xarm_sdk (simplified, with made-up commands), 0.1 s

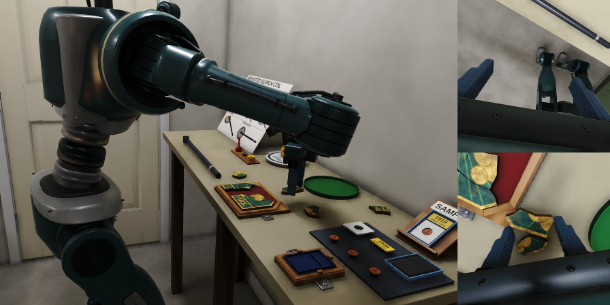R 428 -237 53, 0 0 -100, 87 48 0, 58. L 316 281 277, 1 1 -100, 0 -100 -1, 110. Base. Camera -212 -828 392, 56 78 -29, 82 -57 5
right.set_servo_cartesian([428.3, -236.9, 53.4, 179.9, 0.0, 119.0])
right.set_gripper_position(446)
left.set_servo_cartesian([316.4, 280.8, 276.9, -179.7, -0.6, 0.0])
left.set_gripper_position(850)
base.move(0.0, 0.0, 0.0)

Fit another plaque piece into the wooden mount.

right.set_servo_cartesian([413.2, -220.9, 53.3, 179.9, 0.0, 145.0])
right.set_gripper_position(412)
base.move(0.1, -0.1, 0.0)
